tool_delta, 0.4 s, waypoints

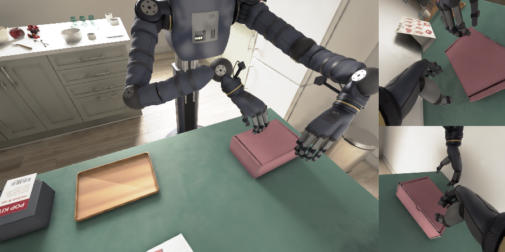R 222 432 450, 19 98 -9, 76 -20 -62, 23, tips 15 27 124, 21 65 125, 4 66 125, -13 66 122, -27 68 109. L 374 437 354, 6 99 -12, 89 0 47, 73, tips 15 -3 124, 21 -91 126, 4 -91 125, -13 -91 122, -28 -93 108. Base. Camera 1419, 0 70 72, 100 0 0

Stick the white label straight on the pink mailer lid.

R430446482479507497498t500500501i500501501m500501500r500500500l500500500 L524471476505492507472t500484500i500513500m500516500r500516500l500516501
